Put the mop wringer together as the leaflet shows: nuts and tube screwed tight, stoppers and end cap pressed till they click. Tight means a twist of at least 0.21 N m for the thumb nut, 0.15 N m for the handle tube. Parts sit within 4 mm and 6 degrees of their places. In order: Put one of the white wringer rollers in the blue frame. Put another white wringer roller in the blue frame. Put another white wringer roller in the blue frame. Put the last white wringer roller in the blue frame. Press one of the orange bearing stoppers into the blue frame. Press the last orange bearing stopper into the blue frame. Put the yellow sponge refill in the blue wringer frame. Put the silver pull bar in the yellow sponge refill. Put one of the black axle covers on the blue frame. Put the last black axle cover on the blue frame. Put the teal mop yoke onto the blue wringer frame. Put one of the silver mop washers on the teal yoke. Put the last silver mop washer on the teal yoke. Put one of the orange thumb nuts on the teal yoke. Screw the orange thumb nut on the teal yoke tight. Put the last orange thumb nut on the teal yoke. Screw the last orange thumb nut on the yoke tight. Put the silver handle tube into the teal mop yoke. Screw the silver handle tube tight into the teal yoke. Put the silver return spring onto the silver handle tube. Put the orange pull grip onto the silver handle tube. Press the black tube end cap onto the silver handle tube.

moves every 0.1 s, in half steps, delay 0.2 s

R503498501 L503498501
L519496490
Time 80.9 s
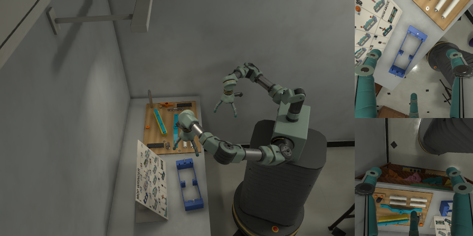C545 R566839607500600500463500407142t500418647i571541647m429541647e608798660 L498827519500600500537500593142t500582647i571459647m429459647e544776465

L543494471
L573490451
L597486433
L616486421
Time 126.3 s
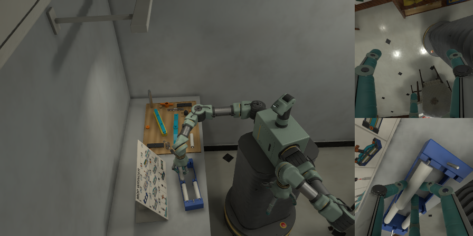C545 R486883515500600497599500517029t500475647i516513646m483513646e517818580 L603820425500600500469500595142t500582647i571459647m429459647e655790388

R502516503t500508497i494495497m506495497
R504516502
R504516502m504496498
R504518502i497495499m502495499
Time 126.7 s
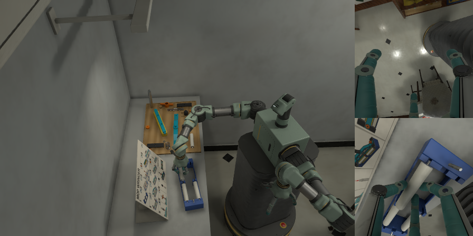C545 R486886515501600497599500516027t500476647i515513645m484513645e517820580 L603820425500600500469500595142t500582647i571459647m429459647e655790388

R502520503t500507498i498495499
R501518502i499495499
R501514502t500506498i500496499m501496499
R501508502t500505498i501497499m499497499
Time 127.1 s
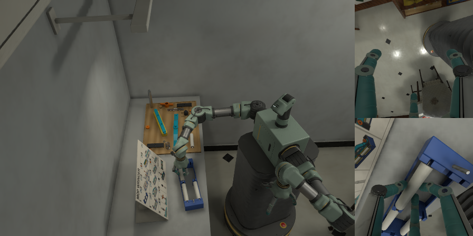C545 R486890515501600497599499517026t500476647i515512646m484512645e517822580 L603820425500600500469500595142t500582647i571459647m429459647e655790388

Ri501497500m498498500
Rt500504498i502498500
Rt500506498i500497500m500497500
Rt500507498i498495499m502496499
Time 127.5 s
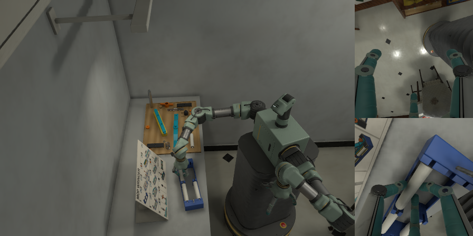C545 R486891515501600497599500517027t500475647i515512645m484513645e517823580 L603820425500600500469500595142t500582647i571459647m429459647e655790388

Rt500509497i496494498m504494498
hold
Rt500504499i499498499m501498499
Rt500499500i501500500m499500500
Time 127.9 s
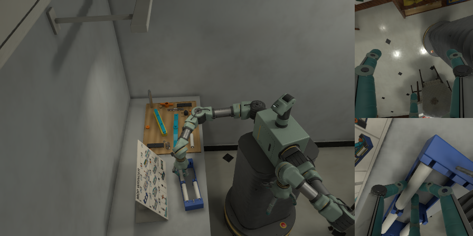C545 R486891515501600497599500517026t500476647i515512645m485512645e517823580 L603820425500600500469500595142t500582647i571459647m429459647e655790388

Rt500498500i502501500m498501500
Rt500497499i503501500m497502500
Rt500497499i504502500m496502500
Rt500493500i509504501m492504501
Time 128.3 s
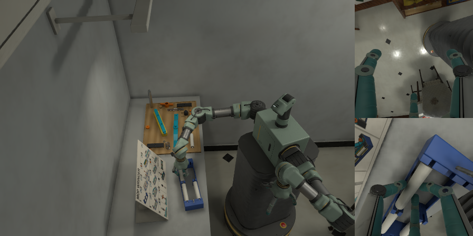C545 R486891515501600497599500517029t500473647i516513645m484513645e517823580 L603820425500600500469500595142t500582647i571459647m429459647e655790388

Ri510503501m491503501
Rt500497500i508502501m492502501
Ri505501501
hold
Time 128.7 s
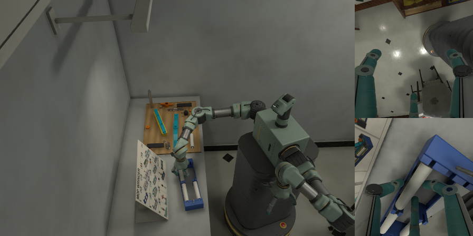C545 R486891515501600497599500517047t500467647i526516646m474517646e517823580 L603820425500600500469500595142t500582647i571459647m429459647e655790388

R502494503
R502492503i501500500m499500500
R501484502
R501472502
R503454505498502501500
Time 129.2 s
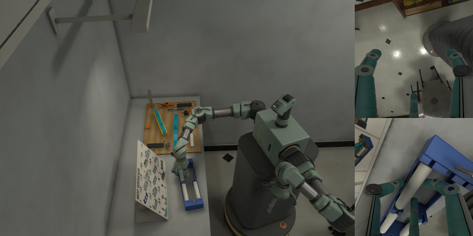C545 R486890515501600497599500516049t500467647i528517647m472517646e517823580 L603820425500600500469500595142t500582647i571459647m429459647e655790388

R505432511
R508418531500504500500
R515410559503504501500
R525418589503506501500t500499500i501500500m499500500
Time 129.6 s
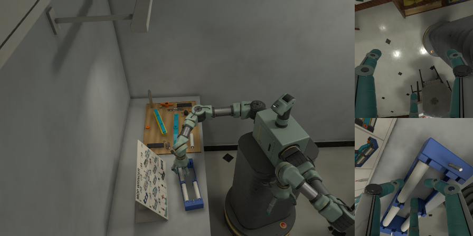C545 R487884516501600496599500516050t500467647i528517647m472517646e517819582 L603820425500600500469500595142t500582647i571459647m429459647e655790388

R531430612502506499500
R535448625502506499500t500499500
R536464634502506499500t500499500
R537482636502508499500t500499500i501501500m499501500
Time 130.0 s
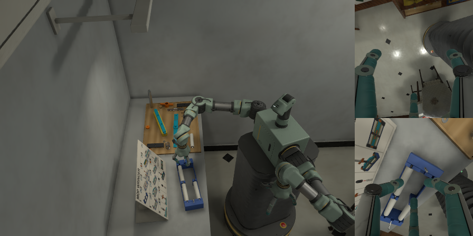C545 R490869531500600497599500512051t500466647i529517647m471517646e520809600 L603820425500600500469500595142t500582647i571459647m429459647e655790388

R539496638502508499500
R537512636502508499500
R537526636503506501500
R536540630503506501500
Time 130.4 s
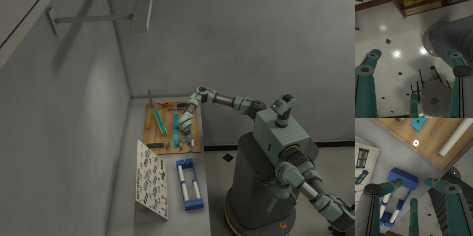C545 R496867551500600498600500509053t500466647i530517647m470517646e525808616 L603820425500600500469500595142t500582647i571459647m429459647e655790388

R535552625502506499500
R532558613502506499500
R527558599502506499500
R523556578
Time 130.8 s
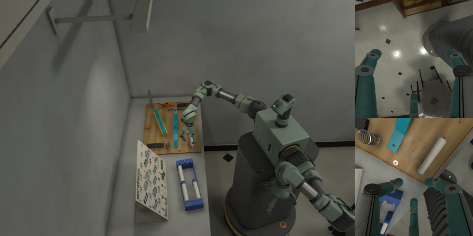C545 R502874575500600499600500504053t500465647i530518647m470518646e540813639 L603820425500600500469500595142t500582647i571459647m429459647e655790388

R517552558
R513542537503502501500
R508524519
hold
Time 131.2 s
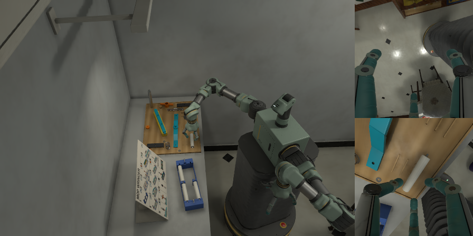C545 R506883588500600499600500502053t500465647i530518647m470518646e546816645 L603820425500600500469500595142t500582647i571459647m429459647e655790388

R502500503500500500500
hold
hold
hold
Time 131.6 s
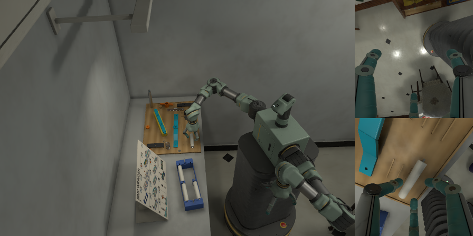C545 R506886590500600500600500502053t500465647i530518647m470518646e547817646 L603820425500600500469500595142t500582647i571459647m429459647e655790388

R502498499
hold
hold
hold
hold
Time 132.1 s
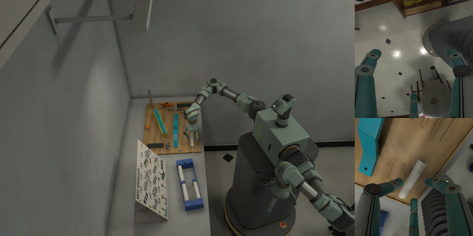C545 R506886590500600500600500502053t500465647i530518647m470518646e547817646 L603820425500600500469500595142t500582647i571459647m429459647e655790388

R502498499
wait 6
R503520498
R503542498
R503554498
R502548499498500501500
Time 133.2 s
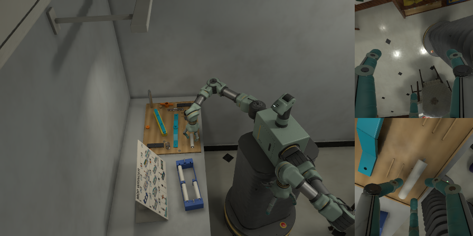C545 R507888590500600500600500502053t500465647i530518647m470518646e547817646 L603820425500600500469500595142t500582647i571459647m429459647e655790388

R502530499
hold
hold
Rt500504500i496497500m503498500
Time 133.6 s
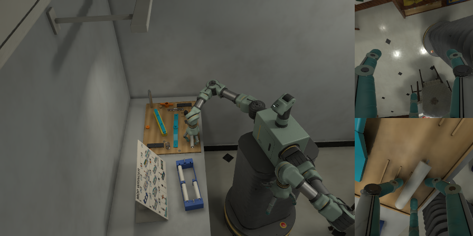C545 R507896589500600500600500502053t500465647i530518647m470518646e546821645 L603820425500600500469500595142t500582647i571459647m429459647e655790388

Rt500512500i490494500m510494500
hold
Rt500503499i495497498m504498499
Rt500505497i492496496m506496497
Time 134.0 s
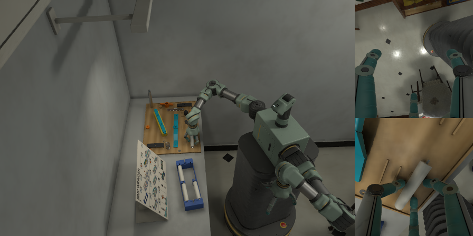C545 R507896589500600500600500502037t500474647i523513647m477514647e547821645 L603820425500600500469500595142t500582647i571459647m429459647e655790388

Rt500509496i489493495m510494495
Rt500510497m510494496
Rt500510497i494494498m507494497
Rt500511496i497493498m503494498
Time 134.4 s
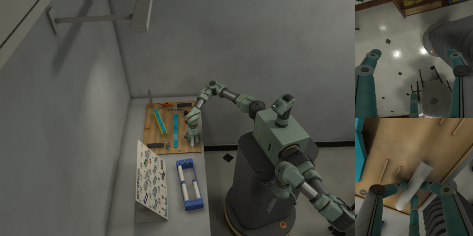C545 R507896589500600500600500502028t500475646i516512644m483512644e547821645 L603820425500600500469500595142t500582647i571459647m429459647e655790388

R500494500t500509497i495494497m504495498
R500488500
R501478502t500509497i494495497m505495498
R503470501
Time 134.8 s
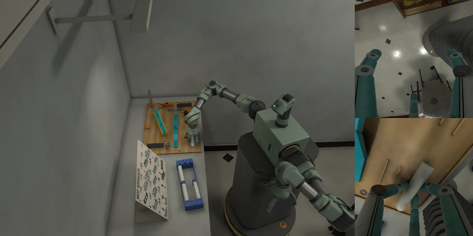C545 R506895589500600500600500502021t500477646i512510643m486511643e546821645 L603820425500600500469500595142t500582647i571459647m429459647e655790388

R503460501i497495498
R502454499
R501450502
R501450502i498494498m503494498
